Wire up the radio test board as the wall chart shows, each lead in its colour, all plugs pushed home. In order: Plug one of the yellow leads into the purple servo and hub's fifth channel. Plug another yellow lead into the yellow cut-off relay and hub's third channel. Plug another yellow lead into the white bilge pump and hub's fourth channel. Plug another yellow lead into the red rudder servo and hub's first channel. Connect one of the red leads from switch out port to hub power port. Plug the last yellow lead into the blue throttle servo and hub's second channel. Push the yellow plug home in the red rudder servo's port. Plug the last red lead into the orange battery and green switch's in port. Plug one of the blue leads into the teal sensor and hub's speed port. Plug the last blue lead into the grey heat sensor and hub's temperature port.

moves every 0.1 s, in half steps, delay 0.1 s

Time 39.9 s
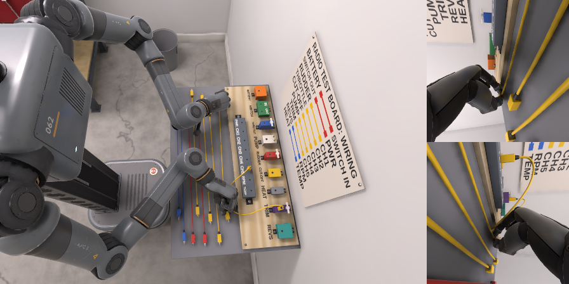C567 R520709271506563423598483494000t513538622i524557625m506545564r487542557e437675240 L516707386502563578402517489000t514461622i524442625m506455564r487458557e439658416

R500472500518500501500t510520492i498476489 L498476500480498501500
R500452500528502502500t510513496i499483493m500500499 L502450498472498498500t509482493i498523489r500499500
R500438500534502500500t509511497i499485494e491498485 L502434496466496498500t509489497i499516494
R504428502536502500500t507512496e497498490 L505424490462496497500t508491498i499514495
R510424503536502500500t505516494i499482492e502500498 L509422485462496497500t507487496i499516493
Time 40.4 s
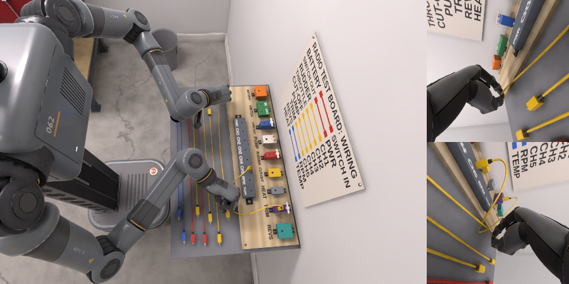C567 R520701271505577437599486490000t517536624i524557625m506545563r486543556e435674237 L516699385501577564403515484000t516463622i524442625m506455563r486457556e437654421

R518426507538502501500t503519493i498480491 L514426475464494498500t505482494i499518492
R523430512538502501500t504522492i498478490 L516434467464494498500t504483494i499516493
R531436518536500502500t504520493i498480491 L521442457462496497500t503488496i499511496e515502489
R539442523536500500500t504512496i499487495 L524448450462496497500e519504483
R546450527536502500500 L526458446464496496500
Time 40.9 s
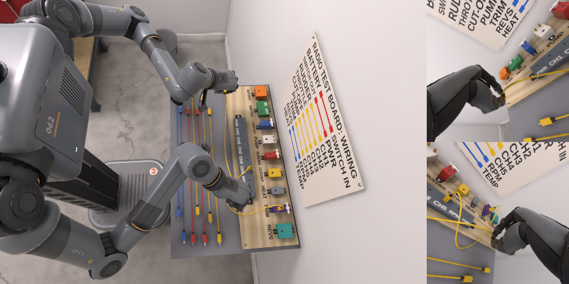C567 R526681276503595470598492484000t517536623i524557625m506545563r486543556e440674242 L521679375502595530404510475000t518465623i524442625m506455563r486457556e439653421

R550460530536502500500 L528468440464496496500
R554470532538502501500t504513496 L530478438462496497500
R556478534538502501500t504514495i499486494 L530484436462496497500t503487496i499513495
R558488538538502501500t504517494i499483493 L529494434462496495500t503485495i499515494
R557498540536500500500t504519493i498481491e529488514 L529502432462496495500t503487496i499513495
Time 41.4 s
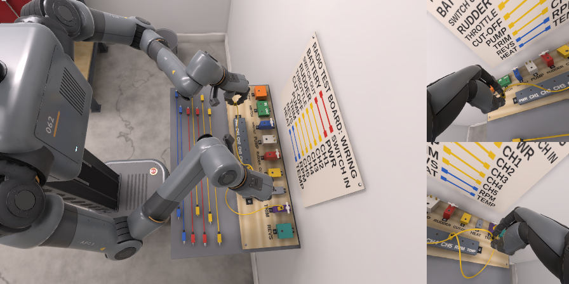C567 R541673286501600505598500480000t517535623i524557625m506545563r486543556e450672253 L529673357504600496405503469000t518465623i524442625m506455563r486457556e444658411

R558510538536500498500t504522492i498479490e526486498 L529510434462496495500t503485495i499515494e504522468
R558520536538502499500t505524491i498476489e516490505 L529518434462496495500t503482493i498518492
R554530534538502501500t506526489i498475487e507494511 L526530438462496495500t504480492i499520491
R548542531538502501500e504496496 L524542444462496495500t504478491i498522489
R540556527538502499500i498474487e494504494 L521556453462496495500t506476490i498524488
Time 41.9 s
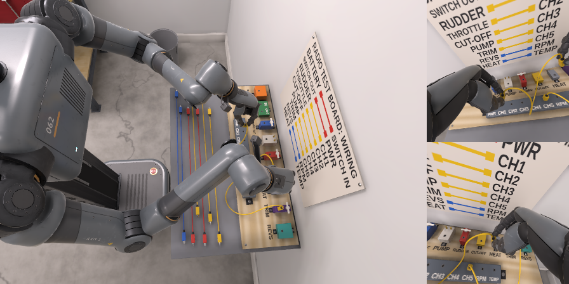C567 R554677296501594535598507480000t515536623i524556625m506545563r486543556e454669255 L536676340508594466406495466000t517464623i524443625m506455563r486457557e444663404

R531564518536502498500e489508491 L517562461462496495500
R519560509532502500500e485508483 L510560477468496498500
R510548503524502500500e485508485 L503550490476496498500
R502532500514502499500 L500532498486498497500
R498518500t509522491i498477488 L498518500t507479492i498521490
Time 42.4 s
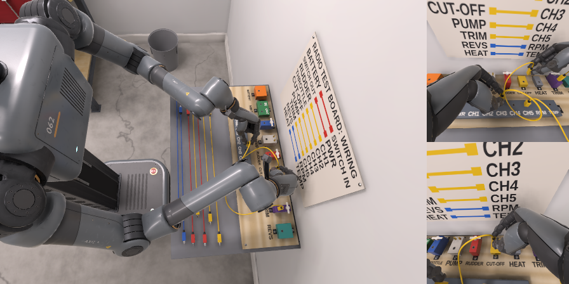C567 R562691302501578562597513481000t514537623i524556625m506545563r486543556e452671252 L540691330511578439407486466000t515463623i524443625m506455563r486457557e435671398

R498508500t508514495i498484493 L500508500t507487495i499514494
Rt508511497i499487495 Lt506490497i499511496
hold
R500502500t505513496
Ri499487495 L498500500
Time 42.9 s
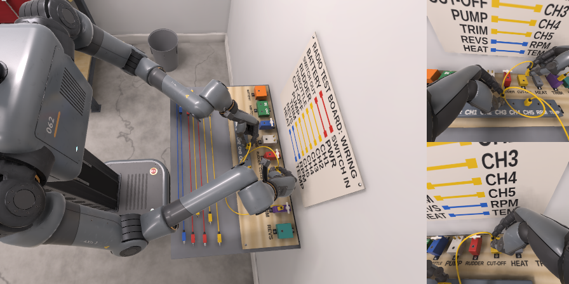C567 R562693302502577563597513481000t518535624i524557625m506545563r486543556e452671252 L540693330512578438407487466000t518465623i524442625m506455563r486457557e435671398

hold
hold
hold
R502508498498500500500 L500506500
R504518496494500498500 L498512502502500500500
R502522498 L498510502
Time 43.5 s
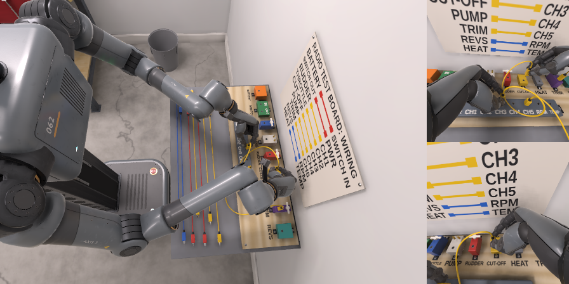C567 R562694302502578562597513481000t518535624i524557625m506545563r486543556e452671252 L540694330512578438407487466000t518465623i524442625m506455563r486457557e434672398

R500520500496500500500 L498504500
R500514502t502513496 L500506500502500500500
R500512500 L500508500
R500512500 L500510498t502488497i499511496
R502512502 L500512498
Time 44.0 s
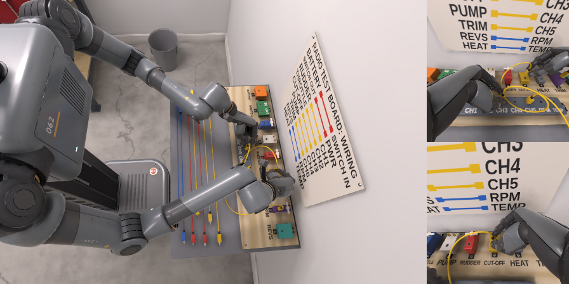C567 R562699301502580560597512481000t517535624i524557625m506545563r486543556e451671253 L540696330512579439407487466000t518465623i524442625m506455563r486457557e434672398

R502514502500500502500t503515495 L502512498500500502500
R504518502500500504500t503517494i499484493m500500501 L504516500500500504500
R504522502500500506500t503520493i498481492 L506518498500500504500t503486495i499514494
R506526500t503522492i498479490 L506520498500500504500t504484494i499516493
R506524500t504524491i498477489 L506522498502500504500t504481493i499518492
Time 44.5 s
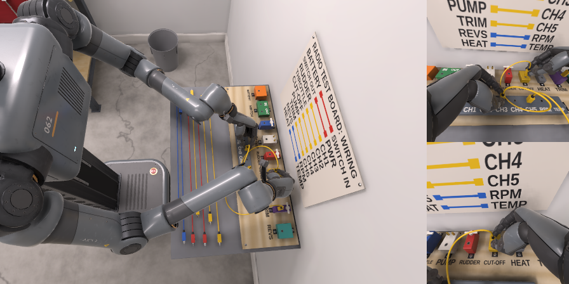C567 R563700302501579561597513481000t517535623i524557625m506545564r486543556e453670254 L540698330511578439407486466000t517464623i524443625m506455563r486457557e435672397

R502524500t504526489i498475487 L504522500502500504500t504478491i499520491
R500526500498500504500 L502522500t504476490i498522490
R500526500 L500524502t504475489i498523488
R502526500 L502524502t504476490
R504526500 L504524502
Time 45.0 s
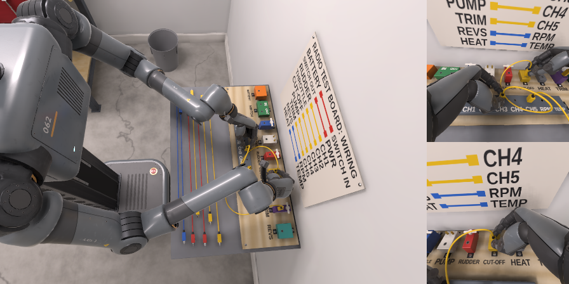C567 R562701302501580560597514481000t516536623i524556625m506545564r486543556e453671254 L540699330510578439407485466000t516463623i524443624m506455563r486457557e435672397

R508520501 L508518501
R510522503 L510518499
hold
R506522502 L506518498
hold
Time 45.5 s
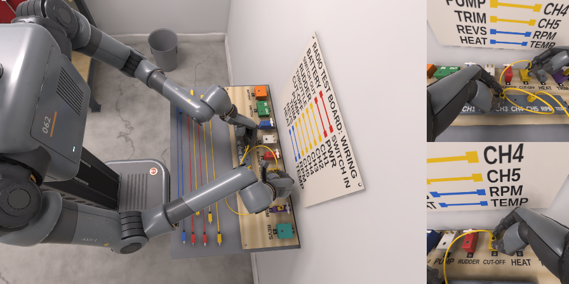C567 R563702302501580560597514481000t516535623i524555624m506545564r486543556e453670254 L540699330510578439407485466000t516464623i524444624m506455563r486457557e435672396

R504522500
L504518500
hold
hold
R500512500500500498500 L502510500502500498500t507476490i498522490
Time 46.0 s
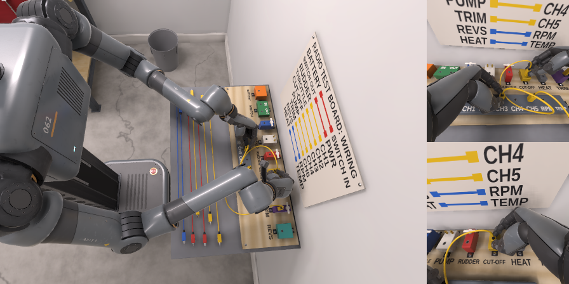C567 R562702302501580560597514481000t516535623i524555624m506545564r486543556e453670254 L540699330510578439407485466000t516464623i524444624m506455563r486457557e435672396

R496504498500500496500t505520493i499482492 L498502502502500496500t505481493i498517493
R498502498t502507498i500494498 L498500502t502494498i500506498
Rt500499500i500501500 L498502500500500498500t500501500i500500499
Rt500499500 Lt500502500i500500499
Rt500498500i500501500 Lt500502500i500499499
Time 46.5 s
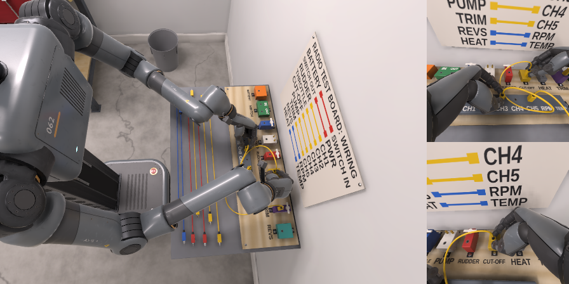C567 R562702302502580561597512481001t515533623i524558625m506545564r486543556e451672253 L539699330512578439407488466001t516465623i525440625m506455563r486457557e433673397

R500502500500500498500t500498500i500501500 Lt500503500i500499500
Rt501494500i501505500m500500502r500499502 Lt500505500i500497500m500500502r500501502
Ri500507499m500499505r500499505 Lt500505500i500495500m500501506r500501505
R500498500500500500500t501497500i500505500m500500506r500497506 Lt501504500m500500506r500501505
R500500500m500500506r500498506 Lt501502501i500498501m500500506r500501505
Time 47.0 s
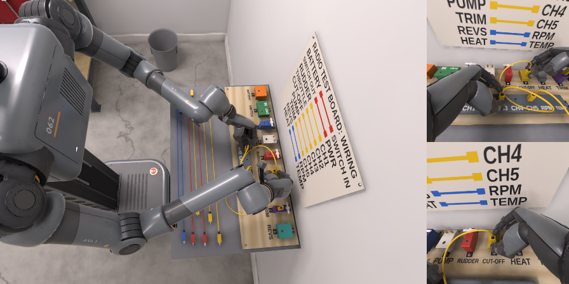C567 R562702302503580561598511481010t516528623i525564624m506544568r487541561e451672253 L539699330512579439407488466009t516471623i525436624m506456568r487458561e433673397

Rm500500506r500499505 Lm500500505r500501505
Rt501500500r500500504 Lm500501505r500501504
Lr500501503
Rm500500501
hold
R500498498t500502500i500498500 L500498502t500499500i500502500
R501492492t500504499i499495498 L499494508
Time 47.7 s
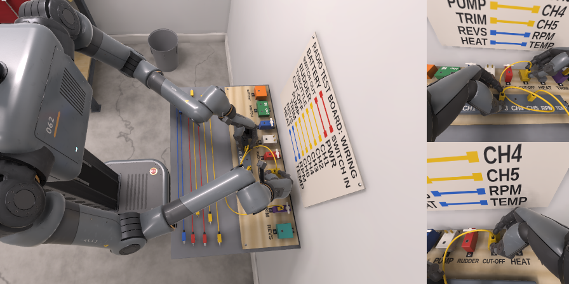C567 R562702302503580561598511481010t517528623i525564625m506544574r487540566e451672253 L539699330512579439407488466010t517472624i525435625m506457575r487460567e433673397

R501482482t500501500i500499500 L499486516
R498468472t500504499i499495499 L496474522
R496454466498500500500t501510497i499490497m500500497r500500497 L496464528502500500500
R491446463490500499500t500499501i500502501m500500501r500500501 L494456530510500503500
R485442463482498499500m500500501r500500501 L490450527518500503500e520478527
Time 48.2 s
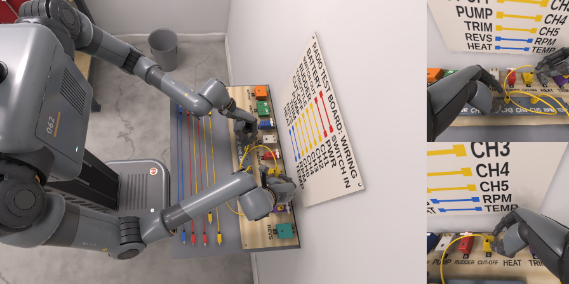C567 R562694295503580559598511481000t517536622i524555623m506544573r487540565e451671249 L539693336512580441407488465008t517471624i525437625m506457575r487460567e433671401

R475444462472498500500 L488450527528502504500e528472526
R469448462466498500500i500502500 L484452527534502506500
R461456461464498500500 L478454529538502507500
R455466459464498500500 L474460530538502505500
R451476459464498500500 L468466530538502505500
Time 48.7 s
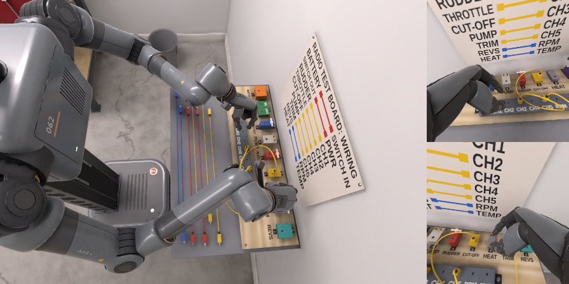C567 R554681284503594535598504480007t517530624i525563625m506544575r487540567e450669240 L534681344508593465407494464008t517471624i525437625m506457575r487460567e440664407

R447484458462498499500 L464474532538502507500
R445492458462498499500 L462484531538502507500
R445500460462498499500 L460494533538504507500
R445506460462498501500e475494458 L458504531538502507500
R445512460464498502500e471492458 L458510531538502507500
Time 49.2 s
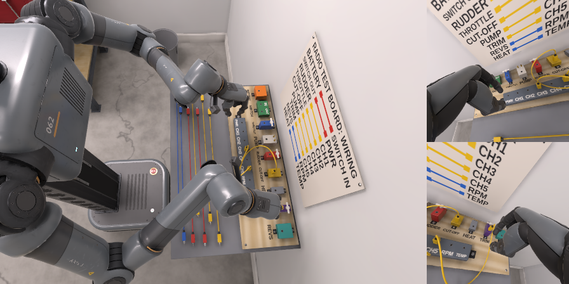C567 R540677271504600502598496482007t517530624i525563625m506544575r487540567e444668230 L524676354503600498406502465008t517471624i525437625m506457575r487460567e443659411

R447518460464498500500 L460516529538502507500
R446522462462498499500 L462524527538502507500
R446528464462498499500 L462530523538502507500e503488510
R448534466464498500500 L464536524536502506500e503490508
R452540469464500500500 L469542520536502506500e504496502
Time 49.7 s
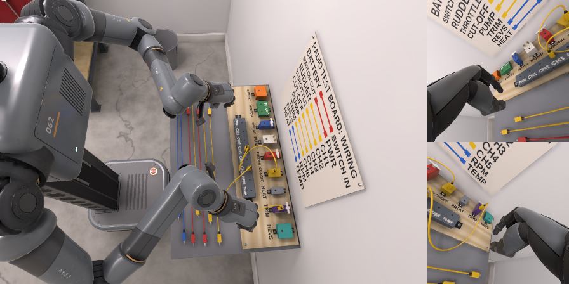C567 R525682260506595468599489487007t517530624i525563625m506544575r487540567e434666220 L513682362499595532406509468008t517471624i525437625m506457575r487460567e443656414

R456546471464500500500 L473546518538502507500
R462552473464498500500 L479550513538502507500
R465558478464498500500 L483552509536502504500e483542463
R477556486464500500500 L490546503536502504500e460570441
R486546495464500500500 L492540499536500506500e462564437
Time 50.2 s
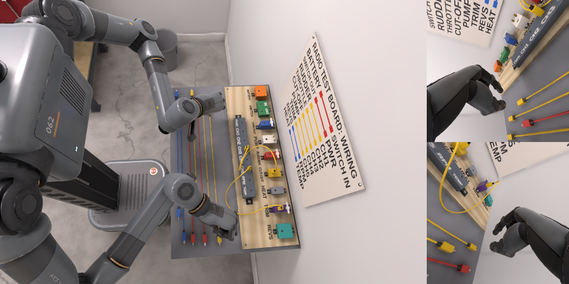C567 R515695252507578438599485493007t517530624i525563625m506544575r487540567e428665216 L507694367495579562405514474008t517471624i525437625m506457575r487460567e440664407

R494530502468498500500 L496526498532500504500e477540450
R498518504476498500500 L498516498524502504500e484524465
R502508502488500499500 L498508498514502503500e488516477
Le489510487
R498500500 L500500500
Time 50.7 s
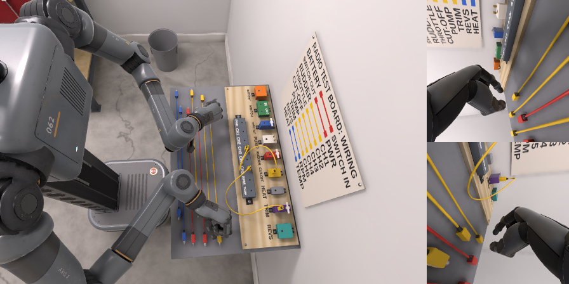C567 R514700251509563423599483497007t517530624i525563625m506544575r487540567e431665219 L506698367493563577404516478008t517471624i525437625m506457575r487460567e436671398

hold
hold
hold
R502512500 L500518502500504498500e484510497
R502522502 L500534502500506498500e470518494
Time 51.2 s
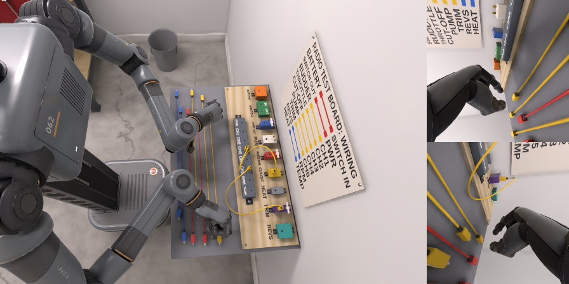C567 R514701251508564423599483497007t517530624i525563625m506544575r487540567e431666219 L507700367494563577404517479008t517471624i525437625m506457575r487460567e434672398

R502524502 L498536502e473516490
R502522500 L500526500e483510491
R502522500500500502500 L504516500e487508489
R500518500 L508508501e491508489
R500514500500500500500 L508504501e491506489
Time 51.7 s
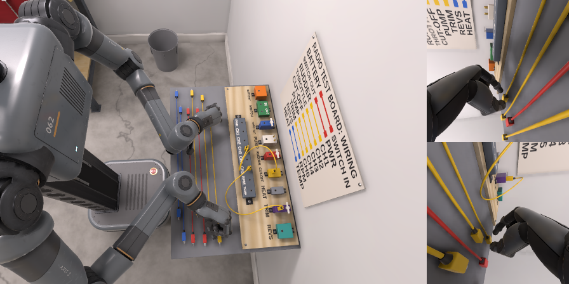C567 R514707251508563423599484497007t517530624i525563625m506544575r487540567e431667220 L507706368495563578403517480008t517471624i525437625m506457575r487460567e430674395

R500512500 L506502500e491506491
R500510502 L500504500e489508491
R500508502 L496508500e486508493
R500506500 L496508500e488504495
L498508500
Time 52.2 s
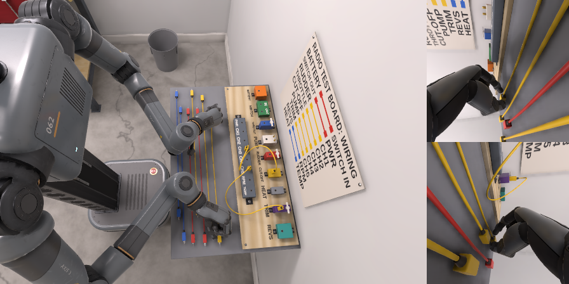C567 R514709252508563423599484497007t516530624i525563625m506544575r487540567e431667221 L507707368495563578403517480008t517471624i525437625m506457575r487460567e427676392

R500504498
R500504498t501500500
Rt501504500i500498500 Lt500496500i499504500
Rt501506500i500495500 Lt500494500i499506500
Lt500494500i499507500
Rt500505500i499494500 Lt500494500i499509499
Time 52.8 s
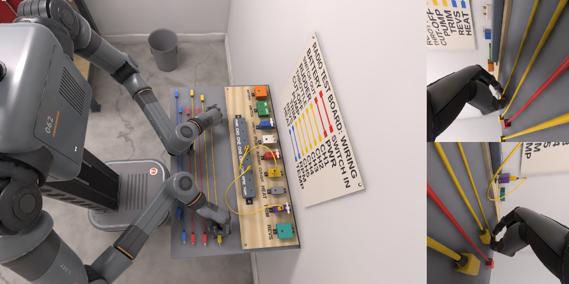C567 R514709252508563423599483497002t517534624i525562625m506544575r487540567e431667221 L508707368496563578404518480003t517467624i525438626m506457575r487460567e427676392

Rt500505500i499493500 Lt500494500i499510499
Rt500505499i499493498 Lt501495499i499510497
Rt502514495i499484493m500500498r500500498 Lt502486495i498519492m500500498r500500498
Rt503523490i498476487m500500497r500500497 Lt504476489i498527486m500500497r500500497
Rt504524489i498474487m500500497r500500497 Lt505473488i498528485m500500497r500500497
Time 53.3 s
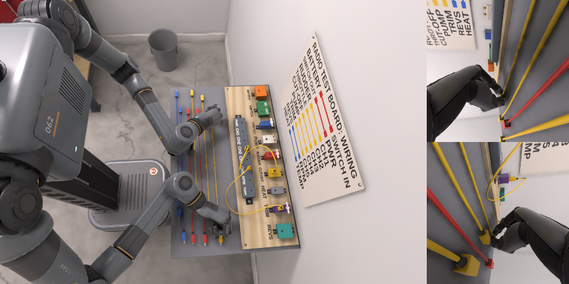C567 R514709252509563423598483497000t515538623i525559625m506544574r487540566e431667221 L508707368496563578404518481000t515463624i524442627m506456573r487460566e427676392

Rt506524489i498473487m500500497r500500497 Lt506474489i497531484m500500497r500500497
Rt508523490m500500497r500500497 Lt508476490m500500497r500500497
Rm500500497r500500497 Lm500500497r500500497
Rm500500497r500500497 Lm500500497r500500497
hold
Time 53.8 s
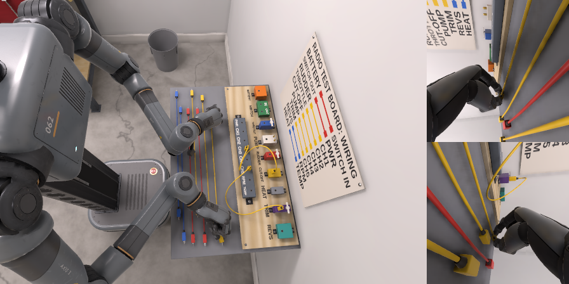C567 R514709252509563423598483497000t512540622i524558625m506544569r487540561e431667221 L508707368496563578404518481000t512460622i524442626m506456569r487460561e427676392

Rt510523490m500500497r500501497 Lt510476490m500500497r500499497
R498502498 L498506502498500502500
R498490500508498505500m500500497 L498494502490498499500
R498472500518496507500m500501498r500501499 L498480500482494497500t511476490m500499498r500499499
R500448500526494508500t510520492i498476489m500501498 L500456498474492492500t511478491i498528486
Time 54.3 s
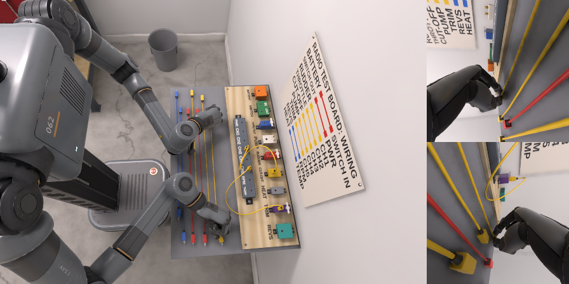C567 R514707252508568427599486497000t513539623i524558625m506544564r487541557e429666219 L508706368495568573404518478000t512461623i524443626m506456565r487458557e426677393

R502432504530494508500t509517494i498479491r500501499e492480471 L502440498471490488500t510485495i498521491m500499498r500499499
R503424510531494510500t510520492i498477489r500501499e500482478 L506432496469488486500t510488497i498517494r500499499e485510481
R507422517531492510500t509523490i498474487e505488486 L512432495469488488500t510485495i499520492e488512467
R512426523533492510500t509525489i498473486e512494499 L519434493469488488500t507485495i498518493
R518432531533492510500t508525489 L527436492469488486500t505485495
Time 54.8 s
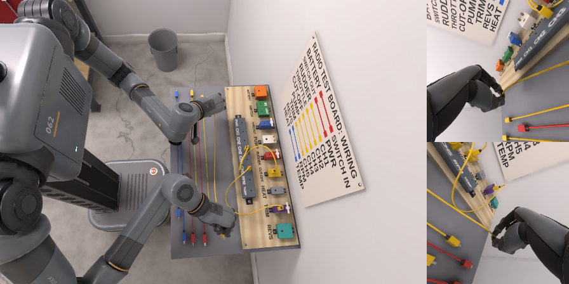C567 R515689256505587451600495501000t515538623i524558625m506545563r486543556e429662214 L510689365498587550409520463000t517464624i524443626m506455563r486457556e424679388

R521438542531492510500 L535440488469490486500i499517493e530496478
R525446550531494510500t508522491i498476489 L539448485469490488500e538492479
R526456556533494510500t508514495i499483493 L545456481469488488500e538490473
R530466560533492510500t508511497i499486495 L550462477467488486500e534490466
R530474562533492510500 L554468474467490486500t505483495i499518493
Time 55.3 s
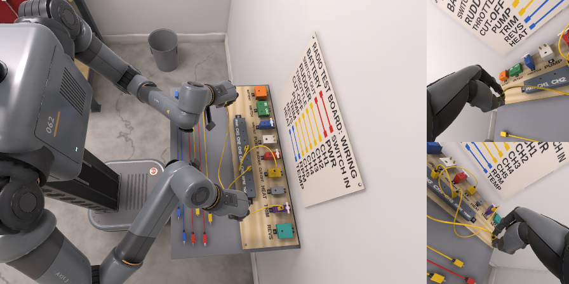C567 R522676271498598480600504507000t517537624i524558625m506545563r486543556e440665223 L521676360505597522416517448000t517464624i524443626m506455563r486457556e433677380

R530480564533492510500t505513496i499486495 L556476474469490486500t505481493i498521491
R532488566531494510500t503517494i498484493 L558484474469488486500t505478492i498523490e535486486
R534496566531494510500t503514495i499487495 L558490472467488486500t506476490i498526488e538480509
R533504568533492510500t503514495 L558496472467490486500t506474489i498528486e535480520
R531510568536492508500t504515495i499486494 L558504472469490486500t507471488i498530485e531480522
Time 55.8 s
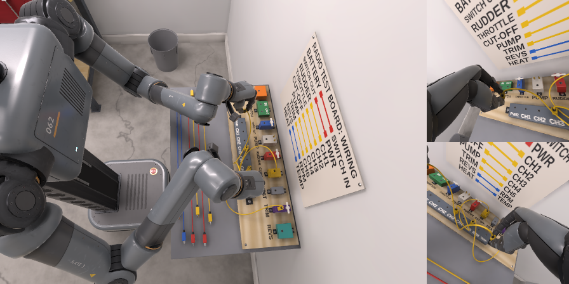C567 R530674288489599506598510514000t518536624i524558625m506545563r486543556e448667233 L536672352516599497423510436000t516463624i524443626m506455563r486457556e440673377

R532518564534494508500t504518494i499483493 L556512472469488486500e527482522
R532524562534494508500t504520493i499481492 L554518472467488486500t509473488e522484524
R530536560533492510500t504523491i498478490 L552528473467490486500e516486525
R526546556533492510500t504525490i498476489 L550538475467490486500e507492517
R523558546534494508500t506527488i498474487 L544548479467490486500e497498516
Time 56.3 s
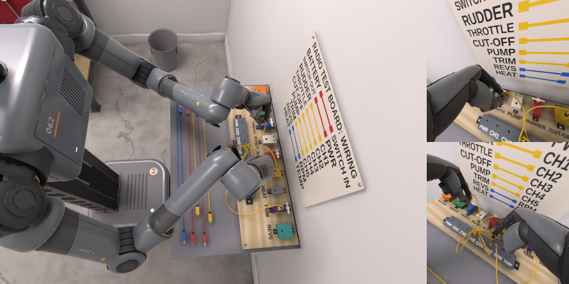C567 R538681308477590538596514526000t516537624i524558625m506545563r486543556e452669245 L553678343531590468432497427000t515462623i524443626m506455563r486457556e448668383

R520566533532494508500 L533556484469490486500e489506513
R513562521528496508500 L519554489473490488500e480514505
R507552511522496505500t508525489 L506546494479492491500
R502534500512498501500 L500530498488496495500t509476490i498528486
R500518498504500500500 L498516500t508483494i498520491
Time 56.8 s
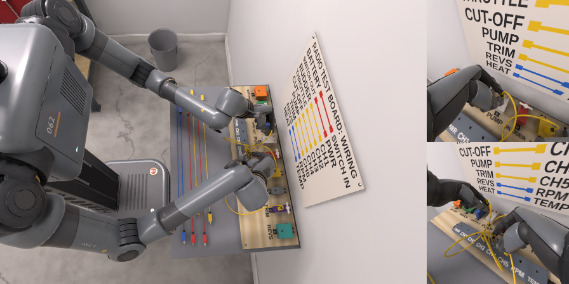C567 R541695314470578555594513533000t515538623i524558625m506545563r486543556e450671249 L558690340541578453437487424000t515463623i524443626m506455563r486457556e444671384

R500508500t508523491i498477489 L500506500498500498500t508487496i498517493
R500504500t507515495i499484494
Rt507512496i499487495 Lt507485495
hold
Rt505513496
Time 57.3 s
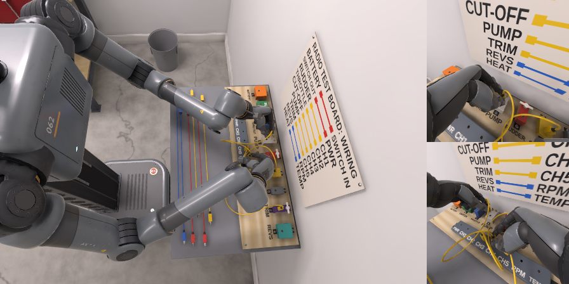C567 R541696314470577556594513533000t518537624i524558625m506545563r486543556e450672250 L558690340542577452437487424000t518465624i524443626m506455563r486457556e444671384

hold
hold
hold
R498506500 L498506500504500502500
R498510502 L498512500506500502500
R498510502 L498512500506500502500
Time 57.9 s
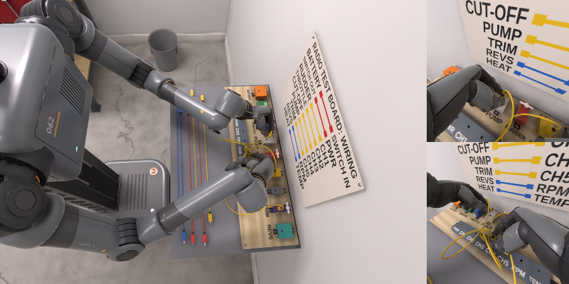C567 R541697314470577556594513532000t518536624i524558625m506545563r486543556e450672249 L558691340541578453437487424000t518465624i524443626m506455563r486457556e444671384

R500506500500500498500 L500506500504500502500
L500502498
hold
Lt504484495i499516494
Rt503514495i499487495
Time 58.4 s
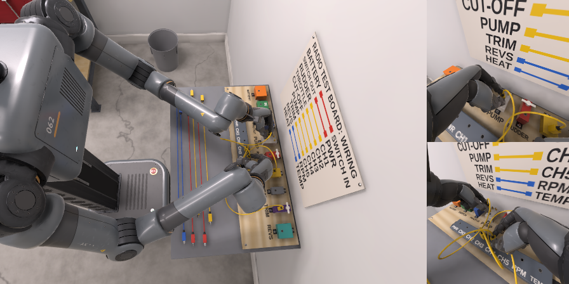C567 R541698314470578556594513533000t518536624i524558625m506545563r486543556e449672250 L558693340540580455437488423000t518465624i524443626m506455563r486457556e444671383

hold
hold
hold
hold
R500502500 L500502502502500502500
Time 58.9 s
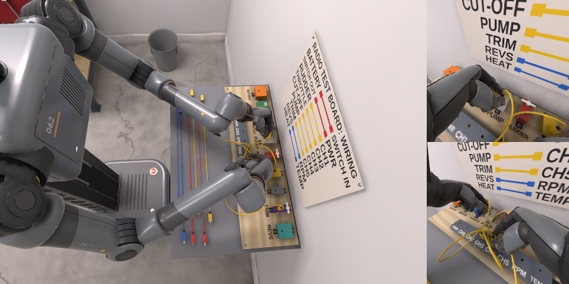C567 R541698314470578556594513532000t517537624i524558625m506545563r486543556e449672250 L558693340540580455437488423000t517464624i524443626m506455563r486457556e444671383

R500504500500500502500 L502506502
R500508502 L502508500
R502510504500500502500 L502510498500500502500
R502512504500500502500 L502512500
R502514502500500504500 L504516502498500504500t504483494i499518493
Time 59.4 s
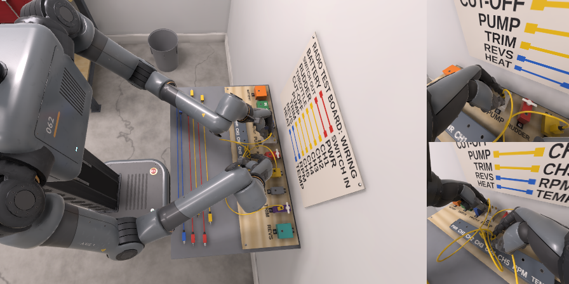C567 R541700314469577556594514533000t517537624i524558625m506545563r486543556e450672250 L558694340539581456437488423000t517464624i524443626m506455563r486457556e445670383

R502518502498500504500t503516495i499484494 L506518502t504480493i498520492
R504520504t503518493i499482492 L506520502498500504500t504478492i498523490
R504520504498500504500t501520492i498479491 L506522502t504476490i498525488
R502522502t502523491i498477489 L504524502t505473489i498528487
R500524500t503525490i498475488 L502526500t505472488i497530485
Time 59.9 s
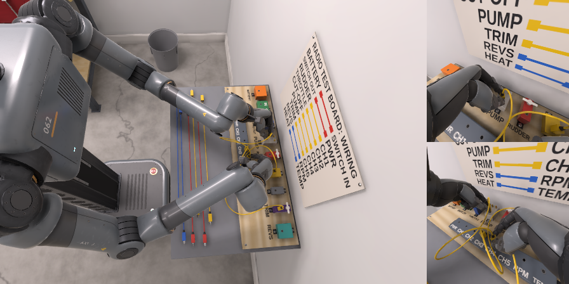C567 R541701315468577555593516532000t516537623i524558625m506545563r486543556e451671251 L559695340538580454437486424000t517464624i524443626m506455563r486457556e445670382

R500524498t504526489i498474487 L502526500
R504518498 L502526502
R504514500t507525490i498476488 L504520504i498529485
R506512504 L508520507
R508510507 L510520505
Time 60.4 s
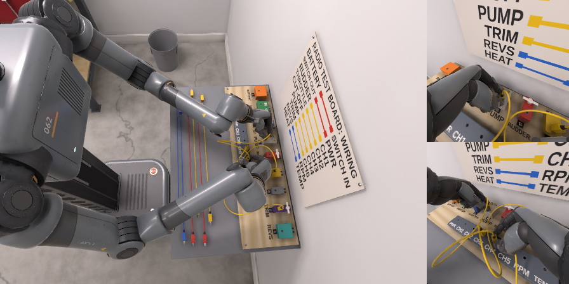C567 R541703315467577555593516532000t511538623i524555624m506545563r486543556e450671251 L559697340538580454437486424000t515464624i524444626m506455563r486457556e445670382

Le508494507
R506510504 L508522503
R504510502 L506522502e505494508
Lt509471488i498527486e502498504
R506510500
